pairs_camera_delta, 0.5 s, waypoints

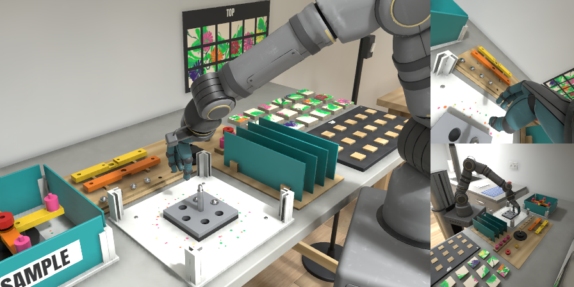R -68 55 833, 1 90 43, -52 -36 77, 26, tips 13 20 104, 20 58 105, 5 59 105. Base. Camera 478, 0 -90 -43

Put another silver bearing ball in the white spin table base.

position x=-82 y=-13 z=+52 rotation rx=+0.5 ry=+13.5 rz=+7.1 grip=-1 thumb thumb_x=-1 thumb_y=+1 thumb_z=+1 index index_x=+0 index_y=+0 index_z=+0 middle middle_x=+0 middle_y=+0 middle_z=+0 | base forward=+0 left=+0 turn_left=-0.1
